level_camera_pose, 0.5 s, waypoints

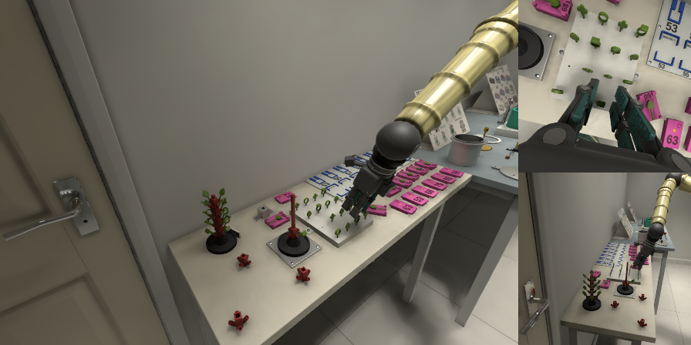R 248 424 579, -19 94 28, 82 -1 58, 30. Camera 506, -3 46 89, 100 7 0
R562606395481594528582499558030

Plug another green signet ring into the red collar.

R562613394
